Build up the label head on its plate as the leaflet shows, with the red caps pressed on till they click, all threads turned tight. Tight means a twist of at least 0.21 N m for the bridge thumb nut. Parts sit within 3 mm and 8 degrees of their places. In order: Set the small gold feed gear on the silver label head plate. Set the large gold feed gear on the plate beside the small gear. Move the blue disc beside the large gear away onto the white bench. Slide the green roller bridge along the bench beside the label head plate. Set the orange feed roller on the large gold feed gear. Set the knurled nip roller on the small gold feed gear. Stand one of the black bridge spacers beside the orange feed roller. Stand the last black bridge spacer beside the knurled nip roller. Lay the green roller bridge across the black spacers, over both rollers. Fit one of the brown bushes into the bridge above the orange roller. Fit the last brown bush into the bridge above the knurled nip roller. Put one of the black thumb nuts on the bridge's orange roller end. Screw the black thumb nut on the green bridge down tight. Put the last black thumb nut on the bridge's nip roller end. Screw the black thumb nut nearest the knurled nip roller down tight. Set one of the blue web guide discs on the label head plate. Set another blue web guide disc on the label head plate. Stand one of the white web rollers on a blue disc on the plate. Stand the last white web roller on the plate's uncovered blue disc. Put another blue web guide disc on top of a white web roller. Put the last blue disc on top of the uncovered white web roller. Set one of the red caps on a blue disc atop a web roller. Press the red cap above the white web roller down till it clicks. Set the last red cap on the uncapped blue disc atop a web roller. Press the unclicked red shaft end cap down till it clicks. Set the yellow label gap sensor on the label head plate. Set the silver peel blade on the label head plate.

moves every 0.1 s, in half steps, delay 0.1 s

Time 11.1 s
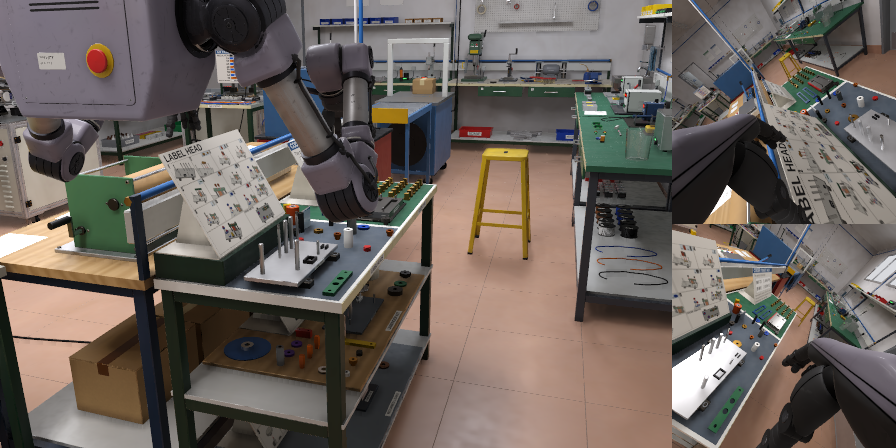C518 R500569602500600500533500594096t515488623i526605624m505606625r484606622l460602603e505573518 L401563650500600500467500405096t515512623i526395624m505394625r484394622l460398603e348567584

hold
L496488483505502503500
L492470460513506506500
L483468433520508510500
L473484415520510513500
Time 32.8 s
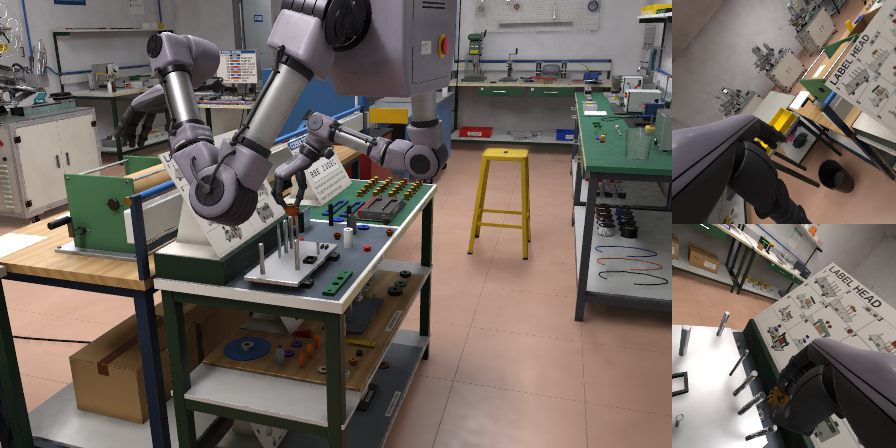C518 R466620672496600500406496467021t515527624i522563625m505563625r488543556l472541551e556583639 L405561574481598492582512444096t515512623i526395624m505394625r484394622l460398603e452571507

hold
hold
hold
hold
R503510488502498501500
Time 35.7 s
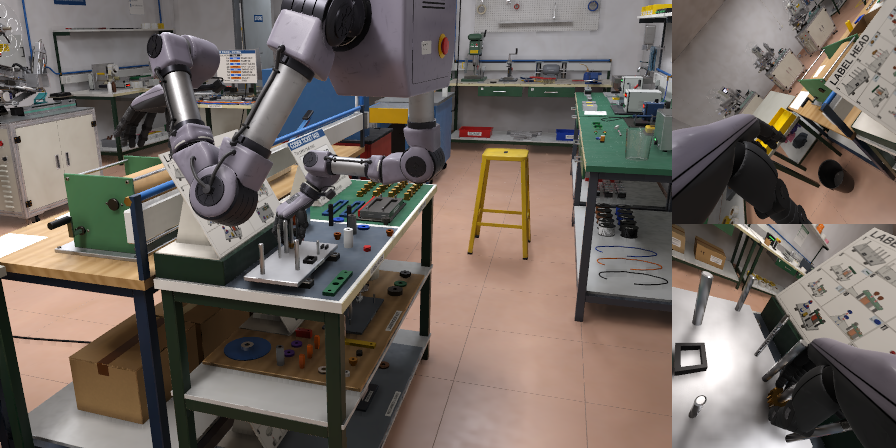C518 R466647668496600500406496465024t515525625i522564625m505564625r488543556l472541551e553584632 L405561575481598492582512444096t515512623i526395624m505394625r484394622l460398603e452571507

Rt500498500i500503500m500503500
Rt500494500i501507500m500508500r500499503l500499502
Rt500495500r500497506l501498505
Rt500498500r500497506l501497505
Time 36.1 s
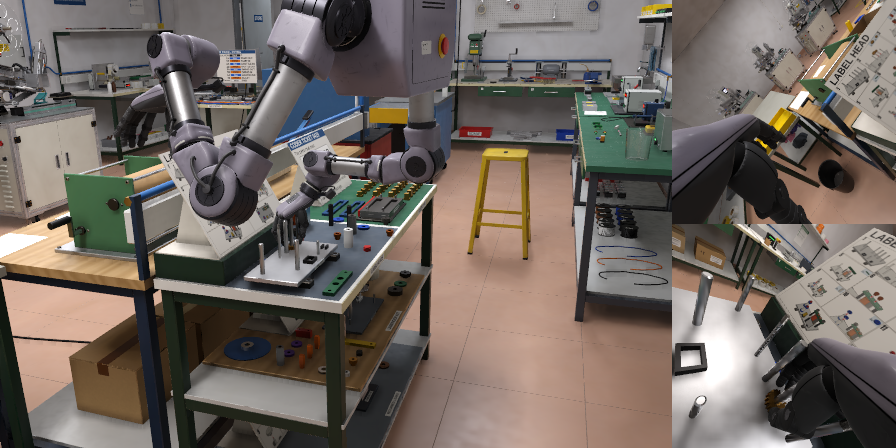C518 R466647668496600500406496465027t515524624i522566625m505566625r488543556l472541551e553584632 L405561575481598492582512444096t515512623i526395624m505394625r484394622l460398603e452571507

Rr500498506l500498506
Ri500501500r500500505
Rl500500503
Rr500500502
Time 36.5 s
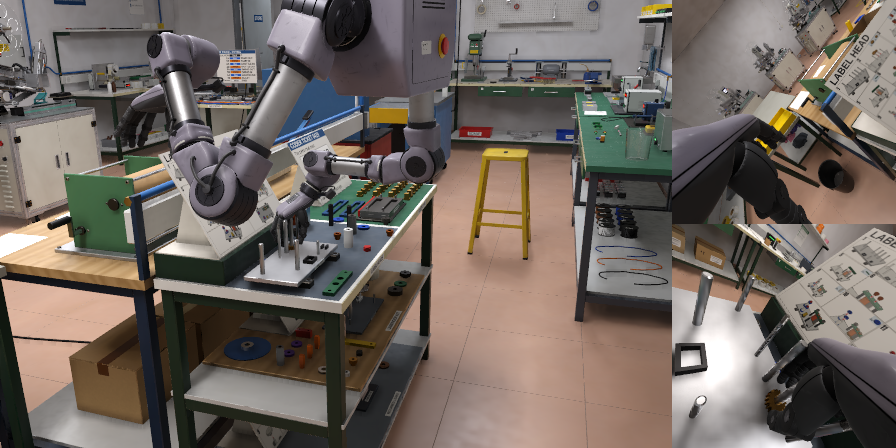C518 R466647668496600500406496465036t515521624i523572625m505573626r489540564l473537558e553584632 L405561575481598492582512444096t515512623i526395624m505394625r484394622l460398603e452571507

hold
hold
R500480500
R500456500
R500430500
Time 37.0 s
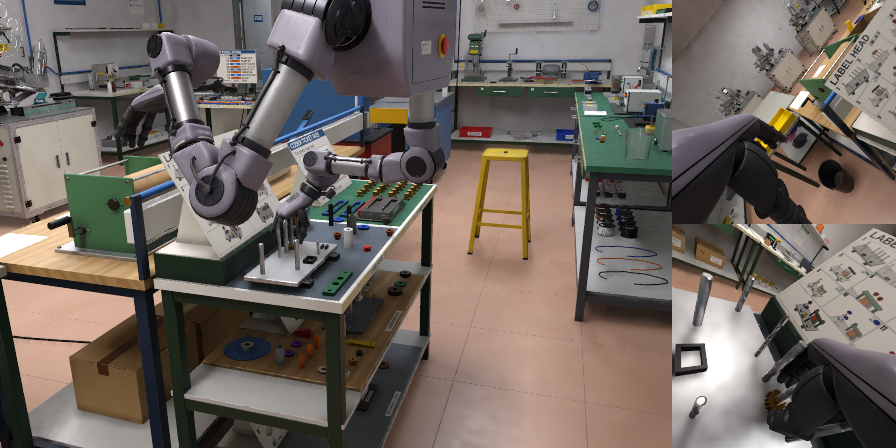C518 R466646668496600500406496465036t515521624i523572625m505573626r489540566l473538559e553584632 L405561575481598492582512444096t515512623i526395624m505394625r484394622l460398603e452571507

R500414504498502499500t500498500i500502500m500502500
R500410523498510499500t500495500i501505500m500505500
R500416542498522499500t500491500i501509500m500508500
R505432553498530499500t500491500i501509500m500509500
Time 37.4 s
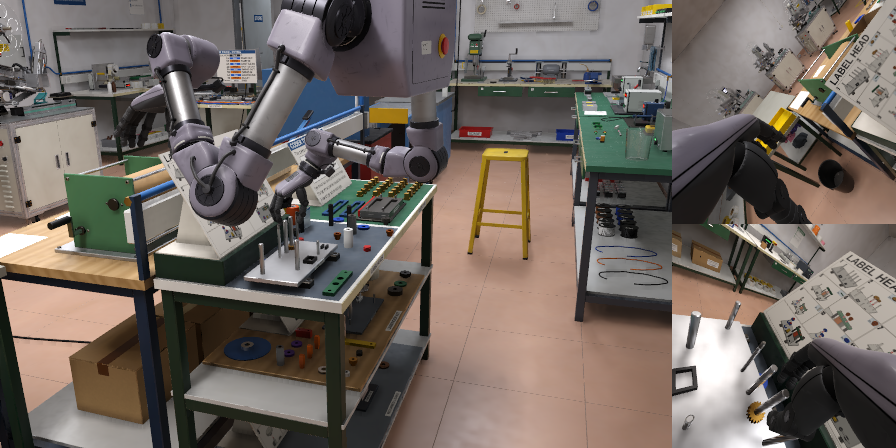C518 R466629670496600500405496468040t515520624i523574625m505575626r489540566l473538559e556583634 L405561574481598492582512444096t515512623i526395624m505394625r484394622l460398603e452571507

R511450554500534500500
R519470549500534500500
R526482545500536500500
R535500538498536499500
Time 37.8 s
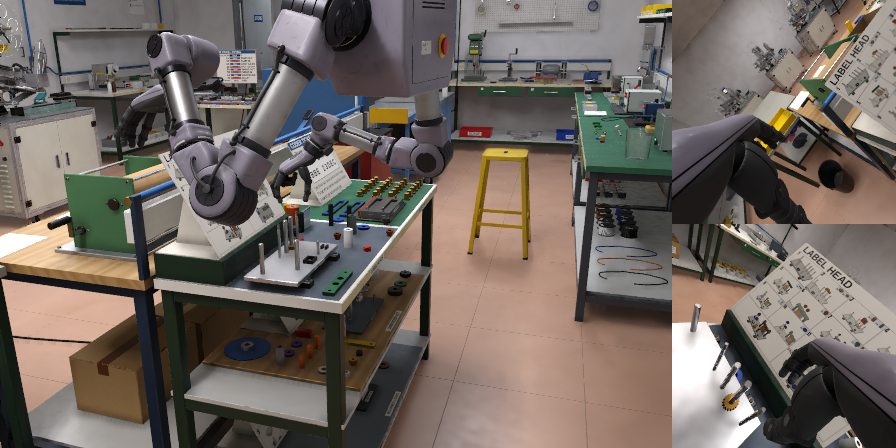C518 R468618681496600500400497491057t515511624i524583625m505583626r489540566l473538559e561582643 L405561575481598492582512444096t515512623i526395624m505394625r484394622l460398603e452571507

R543518529498536499500
R548542521500534500500
R550566515500532500500
R542586508500526500500
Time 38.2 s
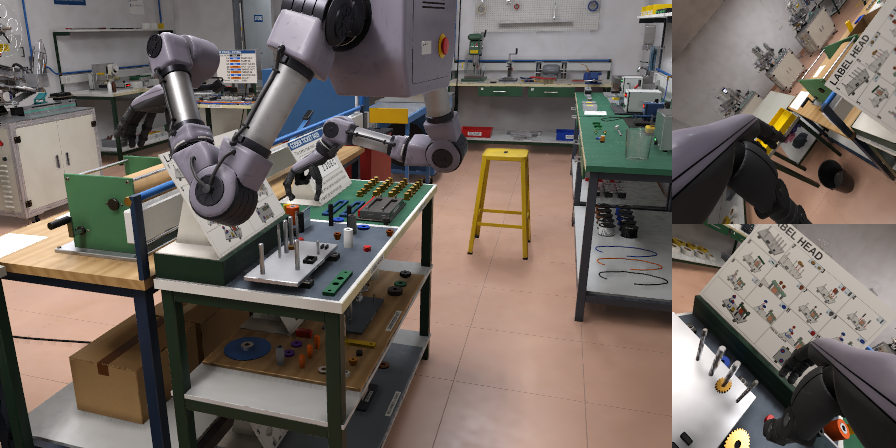C518 R476621687497600500401497517058t515511624i524583625m505583626r489540566l473538559e571579644 L405561575481598492582512444096t515512623i526395624m505394625r484394622l460398603e452571507

R532594501500518500500
R520588498500510500500
R510574499500506500500
R504554500
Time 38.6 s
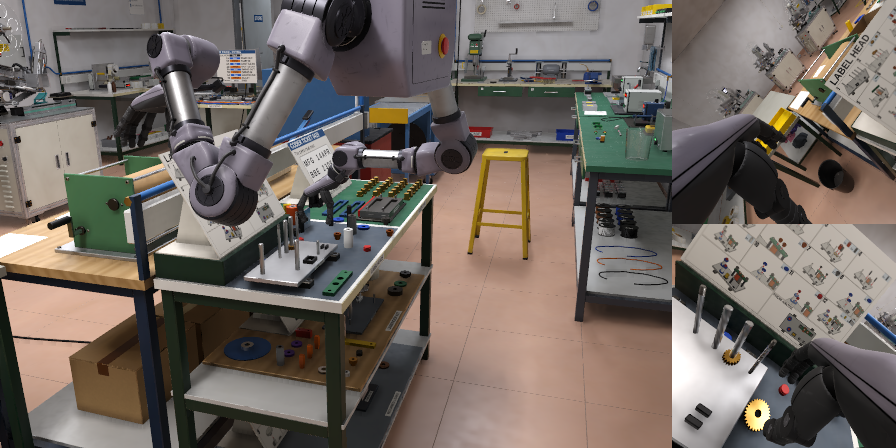C518 R484639688497600500405497531058t515511624i524583625m505583626r489540566l473538559e574579637 L405561574481598492582512444096t515512623i526395624m505394625r484394622l460398603e452571507

R502536501
R500520500
R500510500
hold
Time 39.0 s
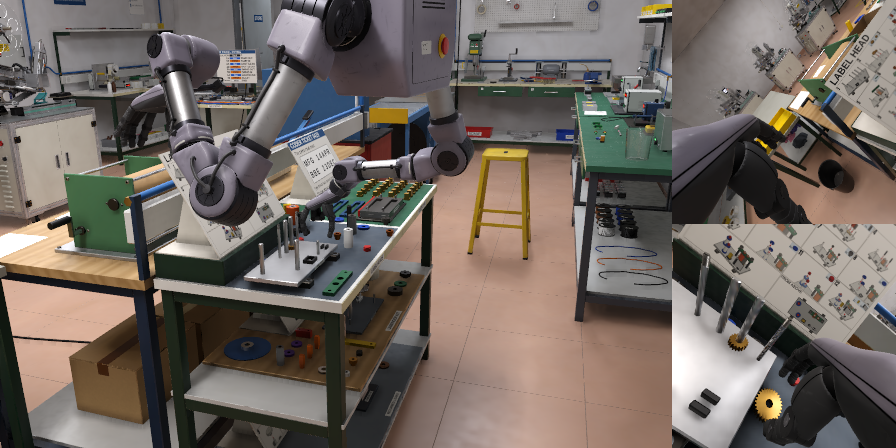C518 R484648688497600500405497532058t515511624i524583625m505583626r489540566l473538559e572580635 L405561575481598492582512444096t515512623i526395624m505394625r484394622l460398603e452571507

hold
hold
R500520500503500499500
R501540498
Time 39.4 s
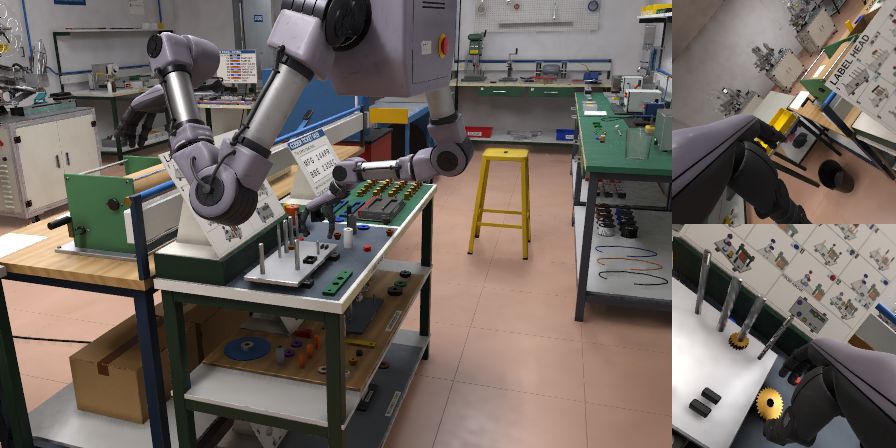C518 R484648688497600500405497532058t515511624i524583625m505583626r489540566l473538559e572580635 L405561575481598492582512444096t515512623i526395624m505394625r484394622l460398603e452571507

R502544497
R501532498
R500516500
hold
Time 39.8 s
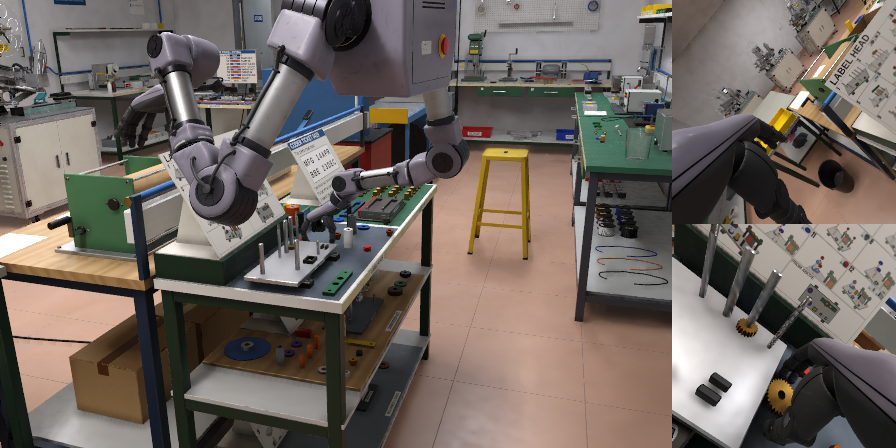C518 R485656688497600501405497532058t515511624i524583625m505583626r489540566l473538559e569581634 L405561575481598492582512444096t515512623i526395624m505394625r484394622l460398603e452571507

hold
Rt500505500i500496500m500496500
Rt500509500i499493500m500493500
Rt500512500i499490500m500490500
Rt501508500m500496499
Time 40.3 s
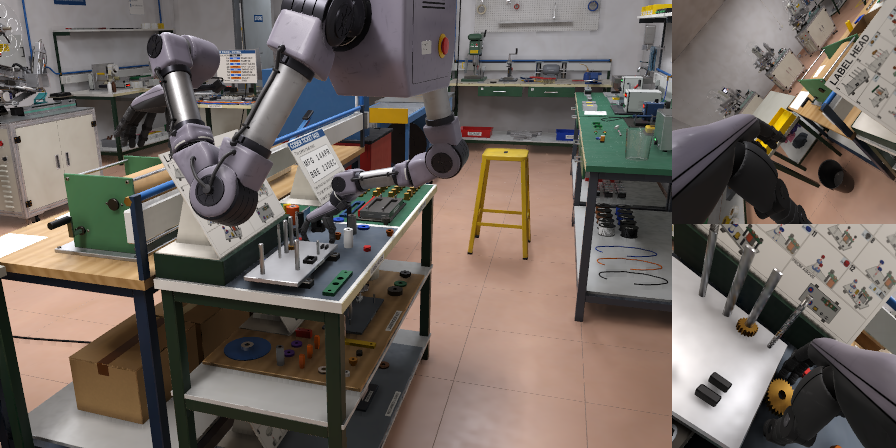C518 R485656688497600501405497532056t515511624i524581625m505582626r489540566l473538559e568581634 L405561575481598492582512444096t515512623i526395624m505394625r484394622l460398603e452571507

Rt501506499i500498500m500498499r500500499
Rt502517497i499493499m500492498r500500497l500500498
Rt503527493i499488497m500487496
Rt502527493i499487497m500487496r500500497l500500497
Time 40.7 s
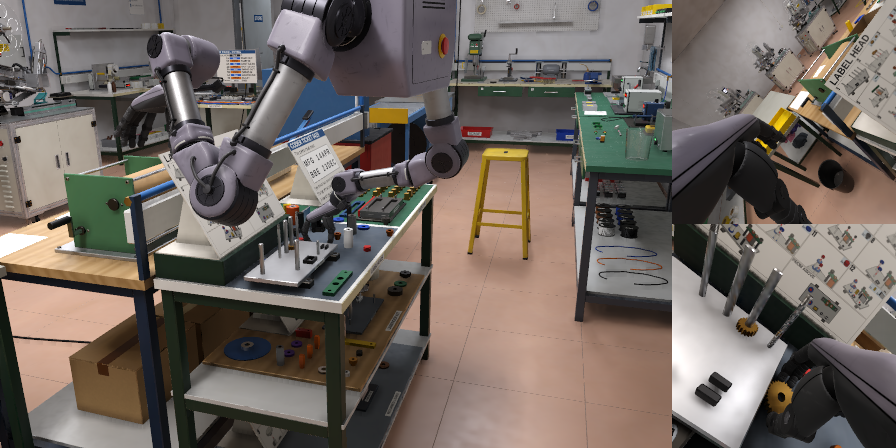C518 R485656688498600501405497532039t515520624i523574625m505574625r489540565l473538559e568581634 L405561575481598492582512444096t515512623i526395624m505394625r484394622l460398603e452571507

Rt502527492i499486497m500486496r500500497
Rl500500498
Rr500500497l500500498
Rr500501497l500500498
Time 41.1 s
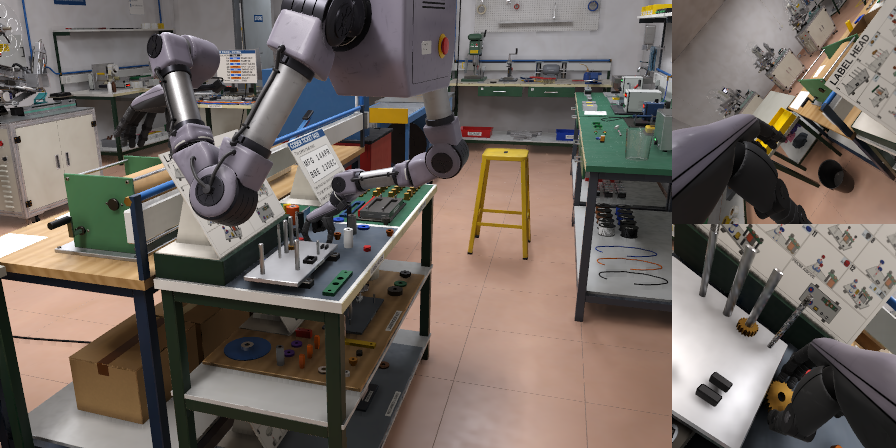C518 R485656688497600501405497532036t515522624i523572625m505573625r489540561l473538556e568581634 L405561574481598492582512444096t515512623i526395624m505394625r484394622l460398603e452571507

hold
R500492500t502524493i499487497m500487496r500501498l500501498
R500476500t502523494i499488498r500501498l500501498
R500448500m500488496
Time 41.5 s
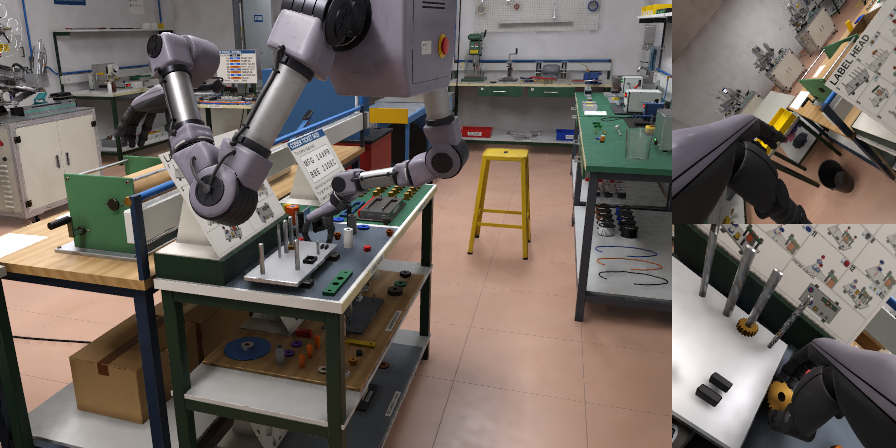C518 R485656688497600501405497532036t514522624i523572625m505573625r488541558l473538554e569581634 L405561574481598492582512444096t515512623i526395624m505394625r484394622l460398603e452571507

R498420499500498500500t502522495i499489498m500488497r500501499l500501498
R494400494501494498500t502521495m500489497r500501499
R490394489500490500500t502520495i499490498l500501499
R483396482500482500500t502519495m500490497l500501499
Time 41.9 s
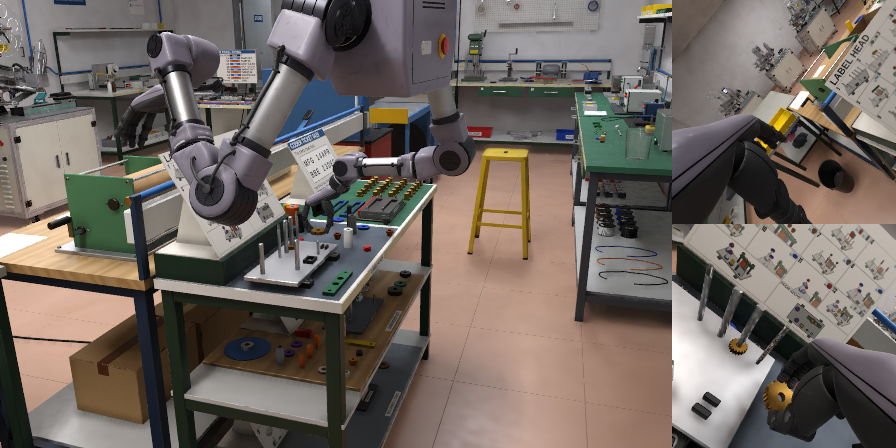C518 R484641687498600501405497530037t514521624i523572625m505573625r488542556l472539551e574579635 L405561575481598492582512444096t515512623i526395624m505394625r484394622l460398603e452571507

R475400475500474500500t502519496i499491498
R468412468500468500500
R467436466498464499500t502520495i499490498
R467456463498462499500
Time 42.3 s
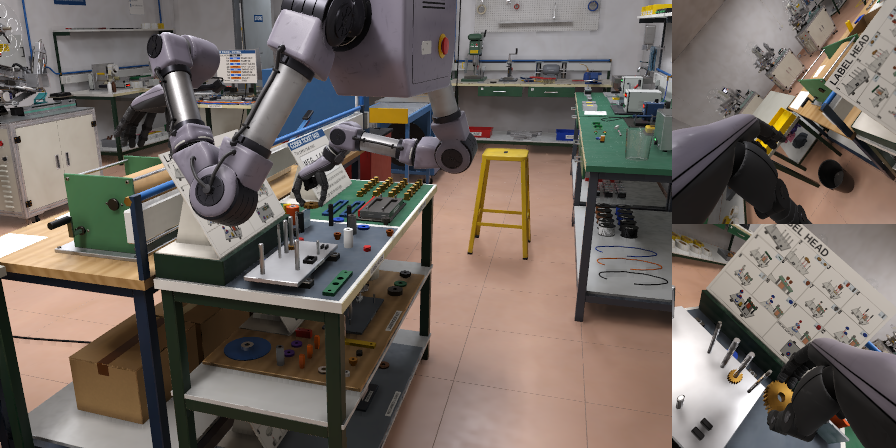C518 R480621682497600502401497514037t514521624i523572625m505573625r488543556l472540550e574579639 L405561575481598492582512444096t515512623i526395624m505394625r484394622l460398603e452571507

R464472463499460502500
R464486463499462502500
R464496463498462499500
R465504462498462499500
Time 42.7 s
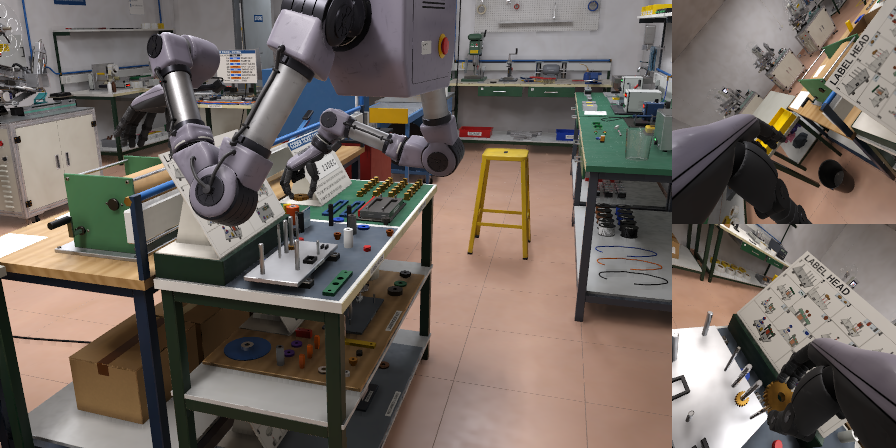C518 R473614675497600501401497486037t514521624i523572625m505573625r488543556l472540550e565581639 L405561575481598492582512444096t515512623i526395624m505394625r484394622l460398603e452571507

R467510463500464500500
R468516464500466500500
R471518470498470499500
R479518477498476499500
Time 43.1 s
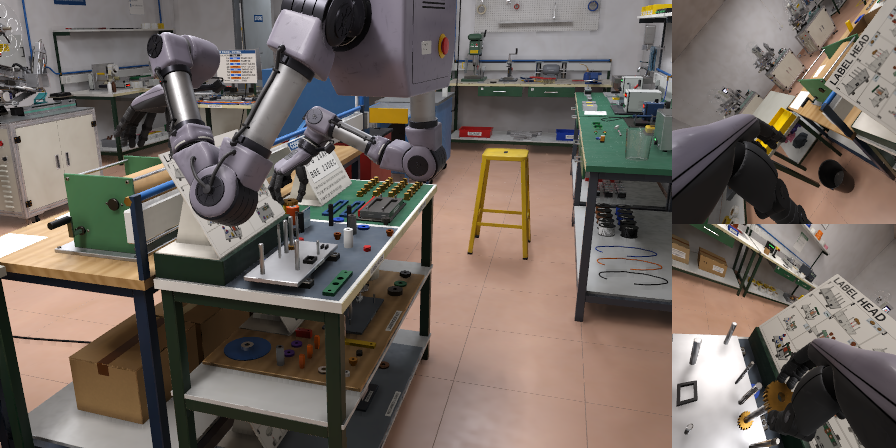C518 R466616668497600500407498464037t514521624i523572625m505573625r488543556l472540550e553584635 L405561575481598492582512444096t515512623i526395624m505394625r484394622l460398603e452571507

R487514487500484500500
R494512491500492500500
R495506497
R498502499500498500500
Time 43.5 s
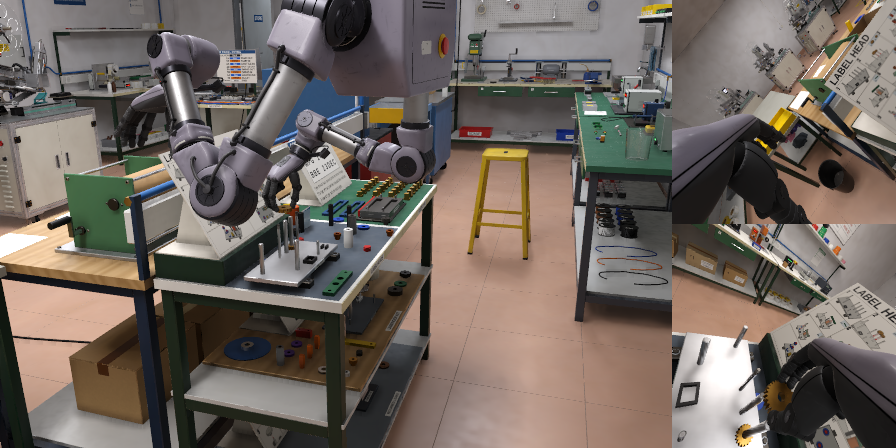C518 R462620663498600499414498449037t514521624i523572625m505573625r488543556l472540550e547584633 L405561574481598492582512444096t515512623i526395624m505394625r484394622l460398603e452571507

hold
hold
R500500500
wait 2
R506512487
